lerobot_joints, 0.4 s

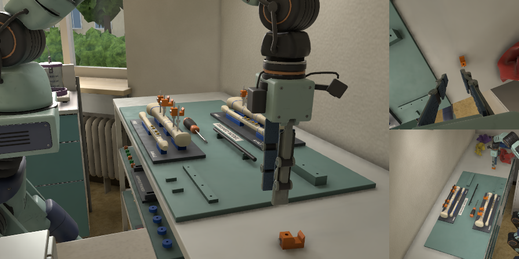R joints 21 47 -34 86 30 57 -52, 439 -383 94, -1 1 -100, -20 -98 -1, 40. Torso joints 348. Base. Camera 131 -843 357, 32 90 -29, 94 -34 0
{"j1.pos": 20.6, "j2.pos": 47.3, "j3.pos": -34.4, "j4.pos": 86.1, "j5.pos": 29.8, "j6.pos": 56.5, "j7.pos": -51.6, "grip.pos": 29, "t1.pos": 347.8, "forward.pos": 0.0, "left.pos": 0.0, "turn_left.pos": 0.0}

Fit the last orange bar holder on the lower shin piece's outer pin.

{"j1.pos": 25.8, "j2.pos": 53.3, "j3.pos": -32.6, "j4.pos": 79.0, "j5.pos": 31.1, "j6.pos": 56.6, "j7.pos": -52.7, "grip.pos": 29, "t1.pos": 347.8, "forward.pos": -0.1, "left.pos": 0.1, "turn_left.pos": 0.0}
